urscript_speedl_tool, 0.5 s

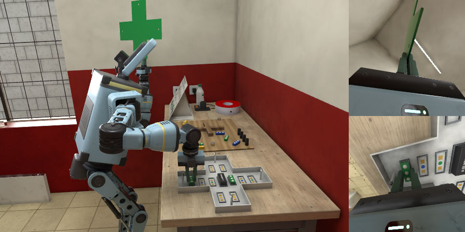R 46 607 950, 0 100 -1, 100 0 3, 19. L -227 158 1843, 5 -100 6, -57 -8 -82, 4. Base. Camera 635, -1 32 95, 100 5 0

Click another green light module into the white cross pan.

speedl(in_tool([-0.003, 0.000, 0.034, 0.00, 0.00, 0.00]), a=5) # right
rq_move(255) # right
speedl(in_tool([0.000, 0.000, 0.000, 0.00, 0.00, 0.00]), a=5) # left
rq_move(254) # left
set_base([0.000, 0.000, 0.000])
